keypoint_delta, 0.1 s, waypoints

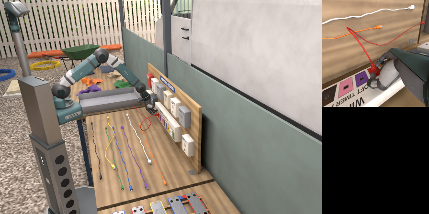R -66 834 1771, 71 62 -32, -30 68 67, 14, tips 18 27 107, 17 68 108, 7 44 66. Base. Camera 964, -2 40 92, 100 4 0

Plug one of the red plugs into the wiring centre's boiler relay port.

R475448481500499498497505504t500499499i500501498m500499507 B500500500
